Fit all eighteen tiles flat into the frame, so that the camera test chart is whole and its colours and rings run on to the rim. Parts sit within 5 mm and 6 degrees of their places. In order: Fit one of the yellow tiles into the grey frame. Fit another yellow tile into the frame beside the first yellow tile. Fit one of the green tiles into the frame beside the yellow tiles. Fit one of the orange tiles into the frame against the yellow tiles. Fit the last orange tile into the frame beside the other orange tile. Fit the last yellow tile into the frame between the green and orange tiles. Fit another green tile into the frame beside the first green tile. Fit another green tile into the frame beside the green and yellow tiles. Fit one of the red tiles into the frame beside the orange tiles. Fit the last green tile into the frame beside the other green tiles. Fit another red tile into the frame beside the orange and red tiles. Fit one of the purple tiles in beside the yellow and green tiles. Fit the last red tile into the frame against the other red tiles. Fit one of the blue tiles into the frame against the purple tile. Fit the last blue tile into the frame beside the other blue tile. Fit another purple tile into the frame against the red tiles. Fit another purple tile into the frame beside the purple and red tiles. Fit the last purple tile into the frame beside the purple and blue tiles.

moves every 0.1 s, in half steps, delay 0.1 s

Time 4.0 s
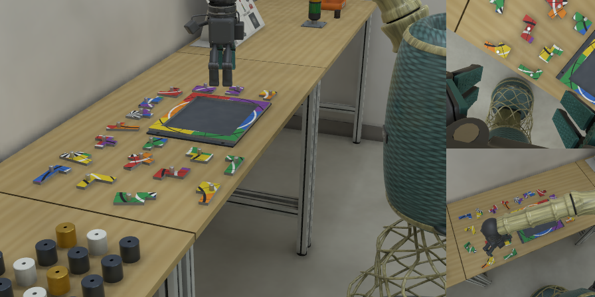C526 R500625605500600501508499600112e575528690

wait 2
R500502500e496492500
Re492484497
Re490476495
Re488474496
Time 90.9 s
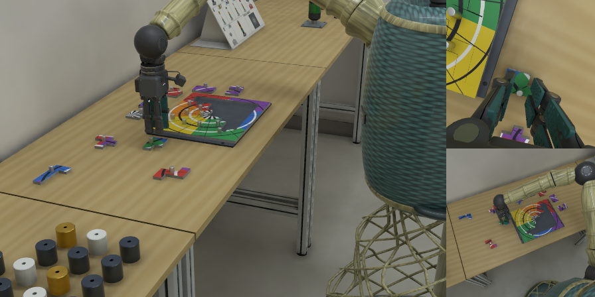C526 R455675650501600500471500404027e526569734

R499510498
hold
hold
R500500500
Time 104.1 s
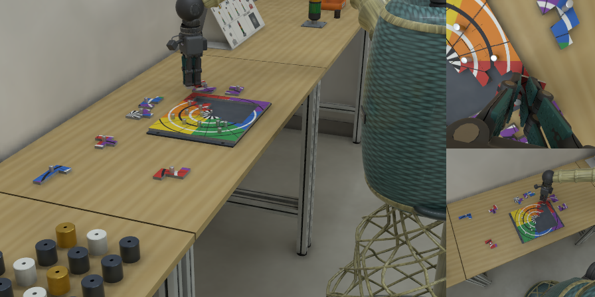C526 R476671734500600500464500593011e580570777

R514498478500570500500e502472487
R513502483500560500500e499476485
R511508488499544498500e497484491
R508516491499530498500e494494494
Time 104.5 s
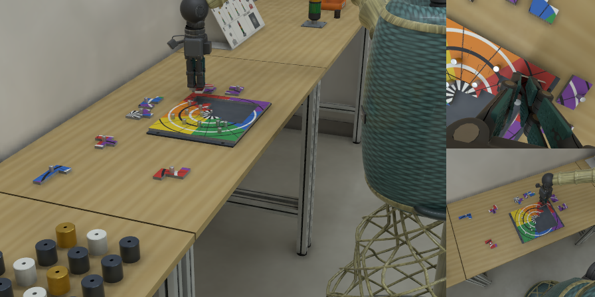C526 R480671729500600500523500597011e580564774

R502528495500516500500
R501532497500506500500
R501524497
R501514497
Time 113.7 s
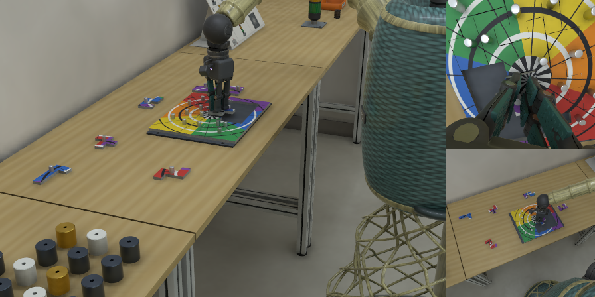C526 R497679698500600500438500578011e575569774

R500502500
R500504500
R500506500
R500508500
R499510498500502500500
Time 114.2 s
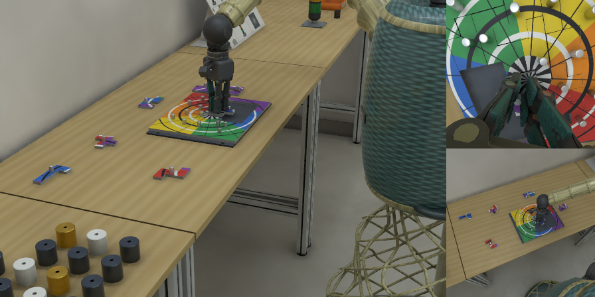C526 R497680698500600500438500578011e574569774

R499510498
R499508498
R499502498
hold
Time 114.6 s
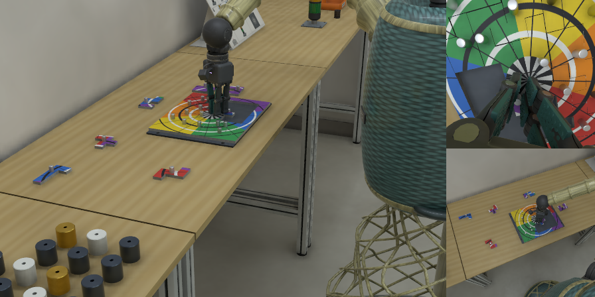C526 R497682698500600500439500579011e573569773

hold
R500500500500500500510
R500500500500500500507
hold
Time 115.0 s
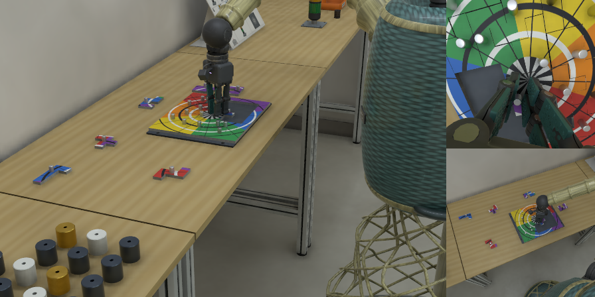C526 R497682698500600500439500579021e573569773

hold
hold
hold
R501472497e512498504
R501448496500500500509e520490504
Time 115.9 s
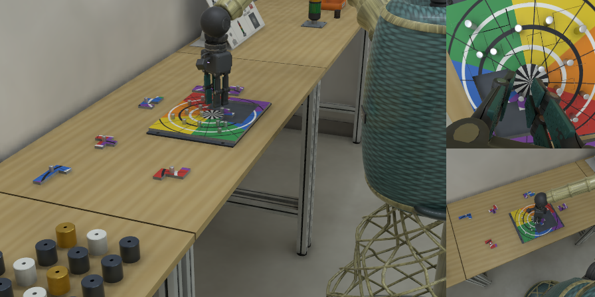C526 R495673693500600500439500579027e573565771

R464500390e406464416
R461498380e403468409
R460500378e406474405
R460500378e414480403
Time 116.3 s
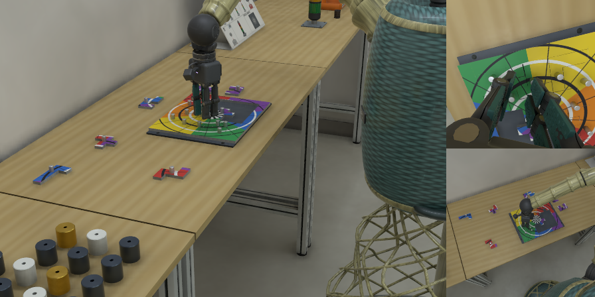C526 R487672668500600501439500579027e553557754

R460500378e419486401
R458500379e424492401
R458500377e427498398
R458500379e433502398
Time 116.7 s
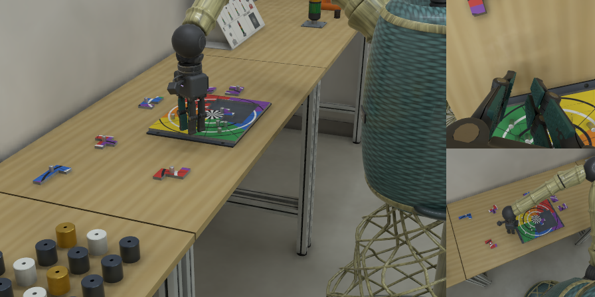C526 R478673642500600500439500579027e535553732

R461498380e440506400
R461498380e447510400
R463500392e454512408
R469502411e463512424
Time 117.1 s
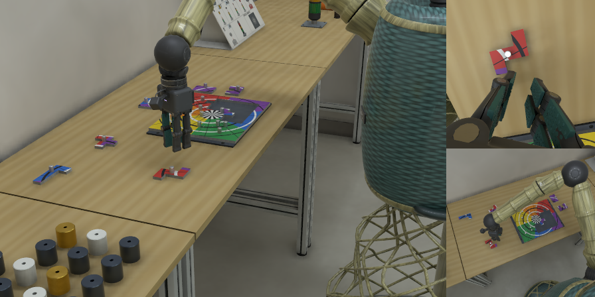C526 R470672619500600500439500579027e521554709

R477506434e472514444
R485514457
R490518478
R495518491
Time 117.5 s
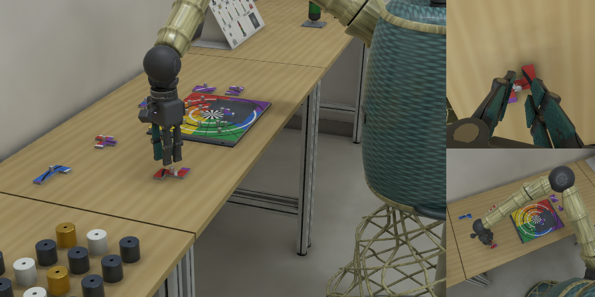C526 R465675603500600500439500579027e515557695

R499512498
hold
hold
hold
hold
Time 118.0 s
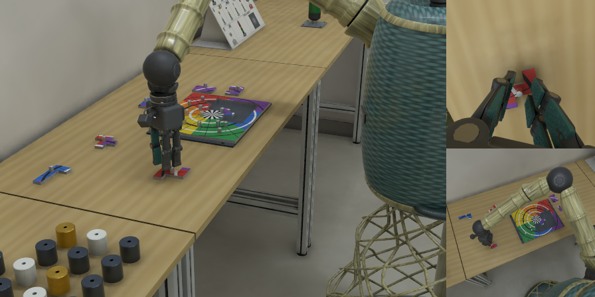C526 R465677603500600500439500579027e514558694

R498510501
R499522503
R498528501
R500524500
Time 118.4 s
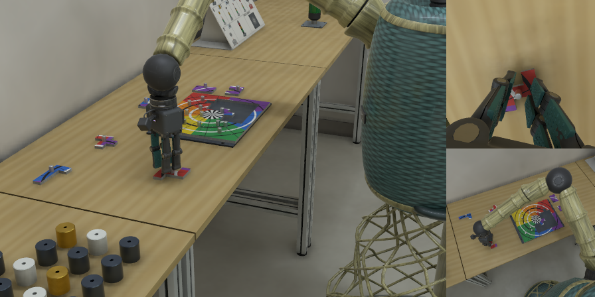C526 R464680603500600500439500579027e513559694

R502514499e493512498
R502506499
R500502500
hold
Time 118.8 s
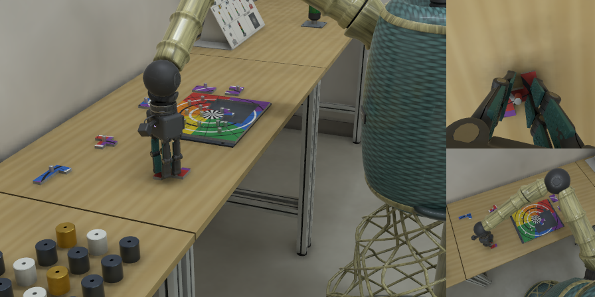C526 R464683603500600500439500579027e512561693

R500500500502500499480
hold
hold
hold
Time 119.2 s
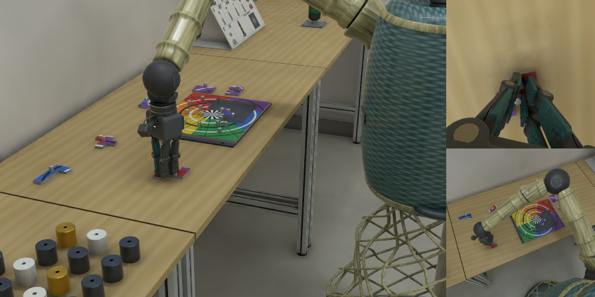C526 R464683603500600500439500579011e512561693

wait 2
R499466498
R501436502498502501500
R507436519500508500500e527470529
R512462540500516500500e526478540
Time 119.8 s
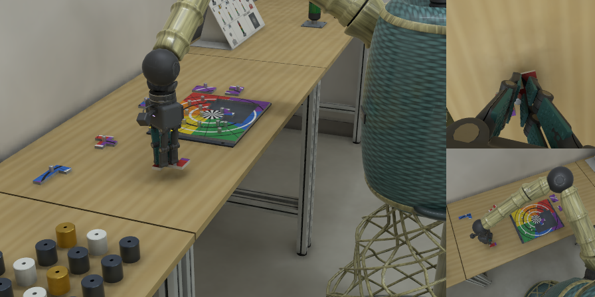C526 R465674604499600500440500580011e514557694

R514484571499528498500e534476556
R521496598499538498500e543472570
R528498617500544500500e553472579
R528498626502548499500e558472582
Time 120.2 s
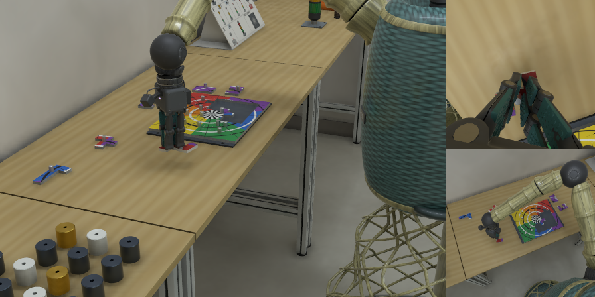C526 R469671621500600499460501592011e522552706

R528498626501550497500e562476580
R528498626501550497500e567478578
R530498629502550499500e571480577
R530498629502550499500e572484575
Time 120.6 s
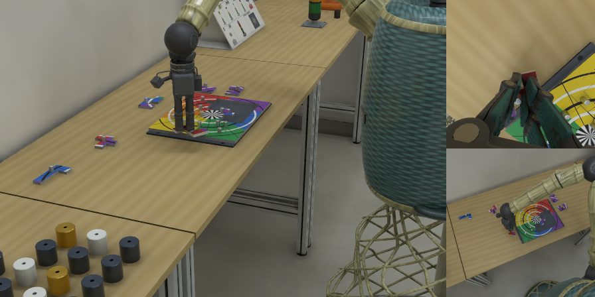C526 R475671649500600499496501600011e536547724

R529498627502550499500e573488570
R528500630504550499500e576490567
R528498630504550499500e577494564
R529498627502550499500e580496561
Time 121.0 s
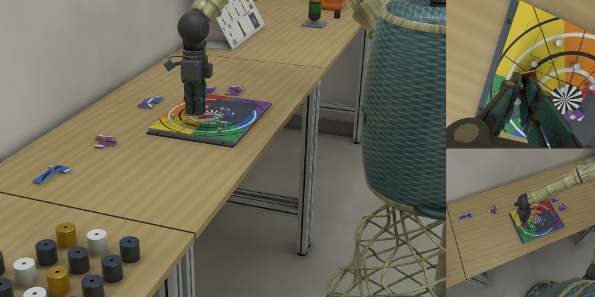C526 R482671677499600499534501594011e552544741

R529498627502550499500e578498556
R529498627501548497500e577502552
R525498614501544497500e569502542
R521500597504538499500e555502532
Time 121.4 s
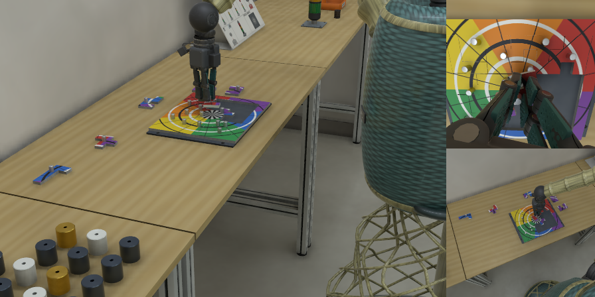C526 R488671704500600498565502576011e571545755

R513508569504528499500e534502518
R508516548504518499500e514504510
R505526526502510499500
R501530510
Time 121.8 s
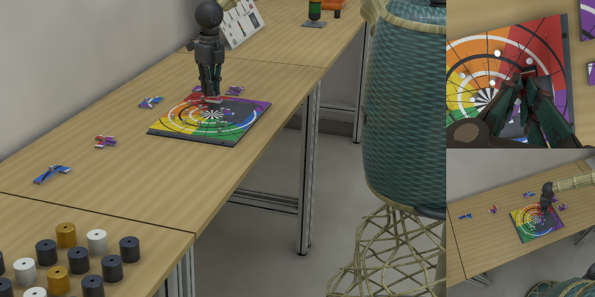C526 R491674718500600500578500562011e579546761

R501524504
R498512501
R499504498
hold
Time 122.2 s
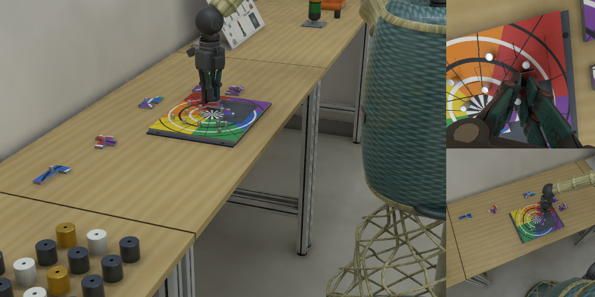C526 R491678719500600499579500562011e577548761

R500500500
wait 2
R501500497
R502502499
R502506499
R500510500
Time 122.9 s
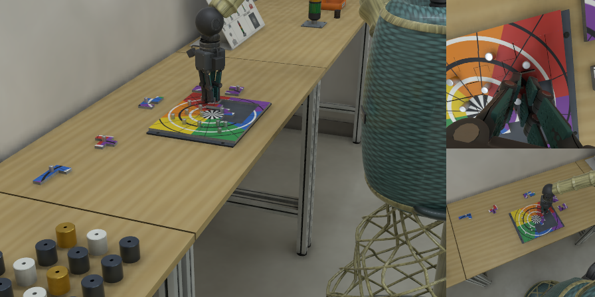C526 R491679719500600500579500562011e577548761

R499512498
R499510498
R499506498
hold
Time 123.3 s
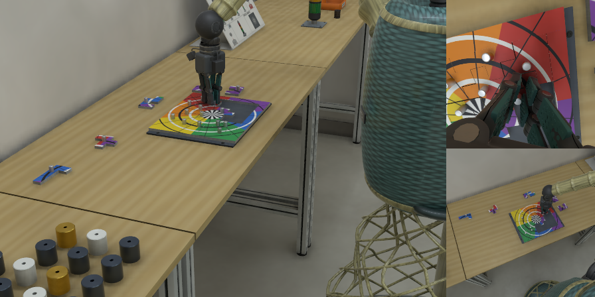C526 R491682719500600500579500562011e575548761

hold
R501500497500500500510
R501500497500500500507e501502502
Re501504504
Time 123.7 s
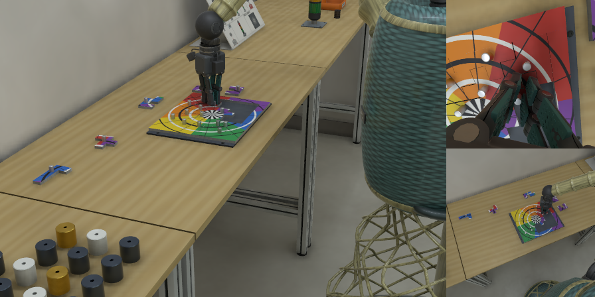C526 R491682719500600500579500562011e575548760

R500500500
hold
hold
R499494498
R500472500
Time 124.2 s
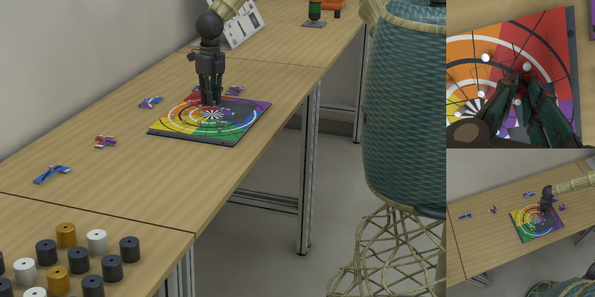C526 R491682719500600500579500562018e575549761

R498450501501500502509e528484501
R484454501e515490499
R464472506502502499500e489500493
R434490516501506497500e460510488
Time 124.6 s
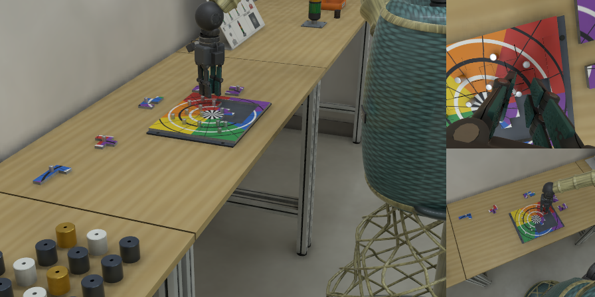C526 R490674719499600500579501562027e579546761

R410498520500506500500e442518484
R396500523500506500500e430524480
R386500526500508500500e425528477
R383500528501508502500e421530474
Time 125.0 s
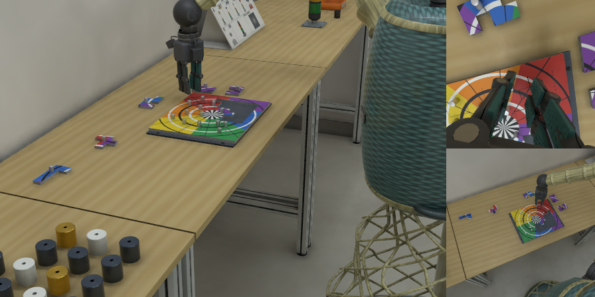C526 R472673724501600500581500558027e567550758

R385500527501508502500e424532471
R397500525501506502500e433532472
R412502520501506502500e443530475
R437508513e458526483
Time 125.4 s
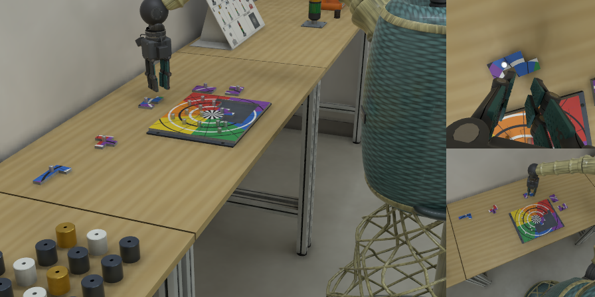C526 R448673730501600500584499554027e550557752

R458514508501502504500
R479518505
R490516501501502502500
R497510499
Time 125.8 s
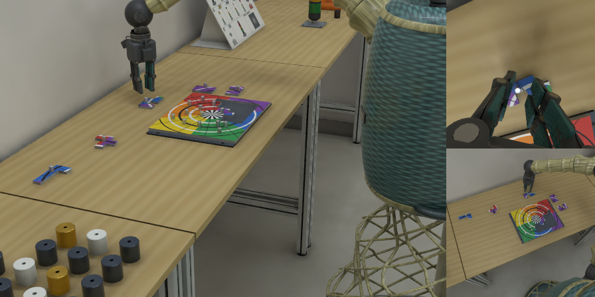C526 R438675732501600500586500552027e543562749

hold
R502500499
hold
R500500500
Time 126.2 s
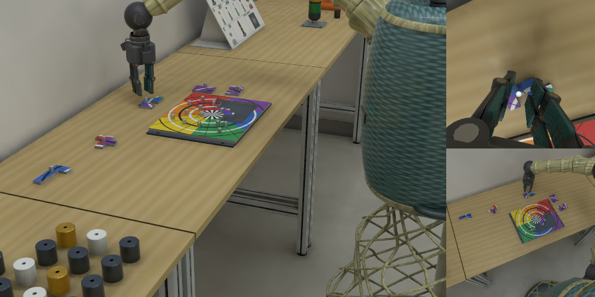C526 R437677732500600500586500551027e542563748

R502510499
R502520499
R502526499
R500524500
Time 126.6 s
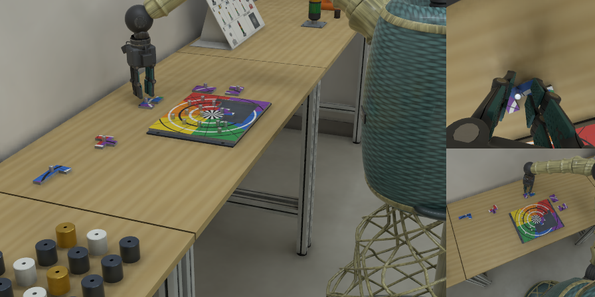C526 R437680732500600500586500551027e541564748

R502514499
R501506497
hold
hold
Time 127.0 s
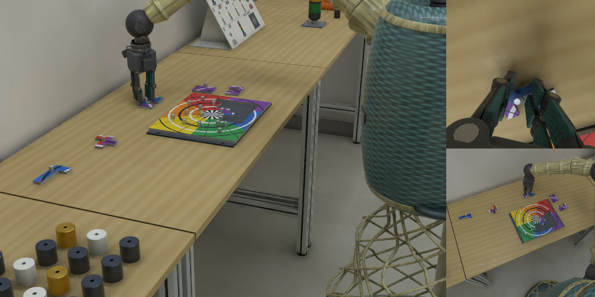C526 R438683732500600500586500551027e540565748

R500498500500500500480
hold
hold
hold
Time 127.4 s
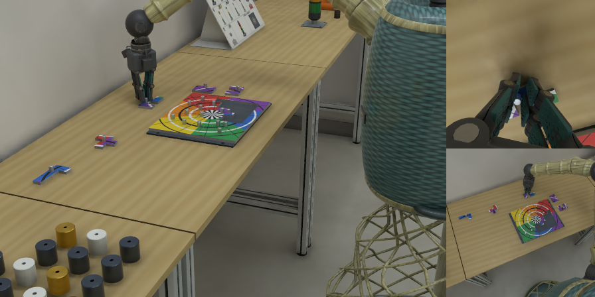C526 R437683732500600500586500551011e540565748

hold
hold
R500466500e513490506
R501436497500498500500e523478507
R512436492500488500500
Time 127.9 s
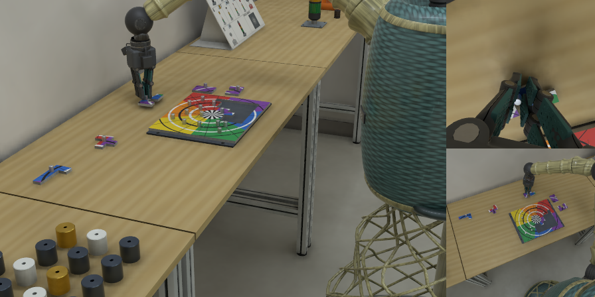C526 R437679733500600500586500551011e541564748

R523460488500474500500
R538482481500456500500
R552496474500440500500e538498531
R562498466500428500500e543504538
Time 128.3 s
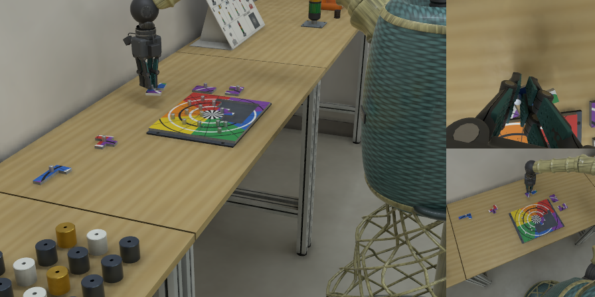C526 R442671730500600500574500567011e548560751

R568498464500424500500e546508541
R567498462500422500500e545508538
R568500464499422498500e542512536
R568498464501422497500e540514537
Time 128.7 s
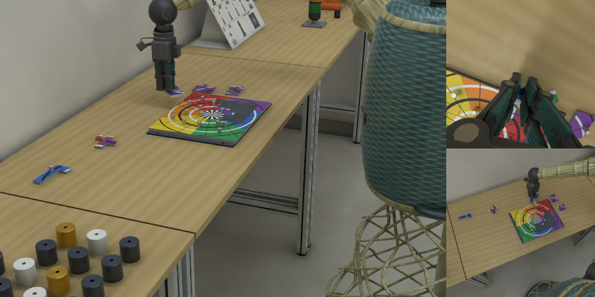C526 R458671721499600500520500598011e558561760

R568498464500420500500e540516535
R570500463500420500500e538516531
R570500463499422498500e538518531
R567498462499422498500e533520529
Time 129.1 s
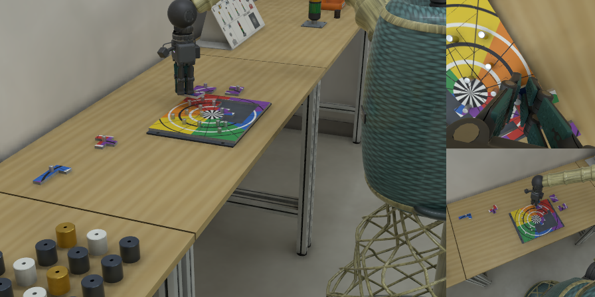C526 R473671714499600500461499592011e567564767

R567500462499420498500e533520529
R568500464500420500500e533520527
R568498464500422500500e532520525
R568498464500422500500e529520522
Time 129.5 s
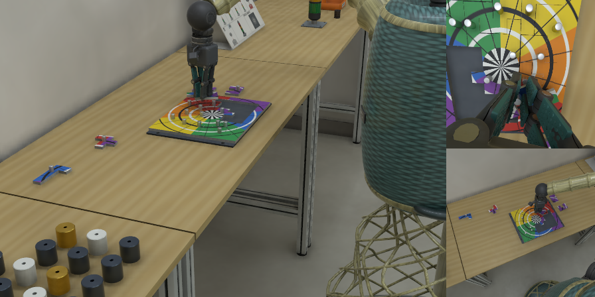C526 R487671706499600500416499554011e575568774

R568500464499420498500e526520521
R568500464499420498500e524520519
R568500464500422500500e523520517
R559498469500432500500e519516512
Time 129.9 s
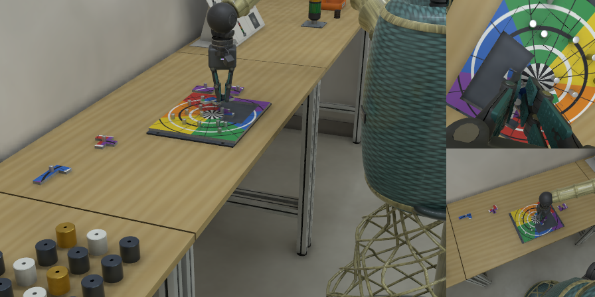C526 R502671698500600500400500496011e581572778

R550500472499442498500
R537508479499456498500
R525518485499472498500
R513528494500486500500
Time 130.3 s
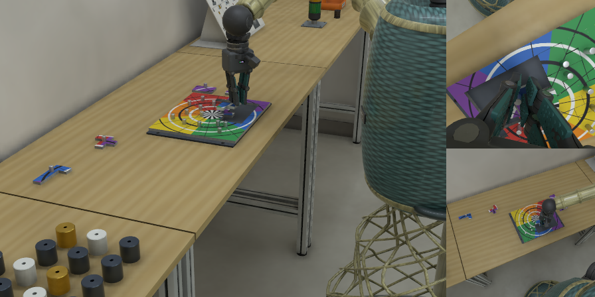C526 R512672693500600500409500458011e584575781

R505532496500494500500
R503524497
R502514499
hold
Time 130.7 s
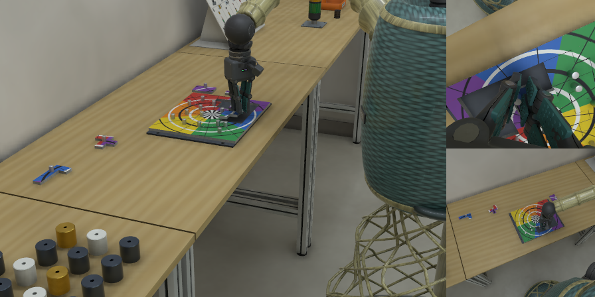C526 R513678692500600500411500454011e582576780

hold
hold
R497500499500498500500
hold
R498504501
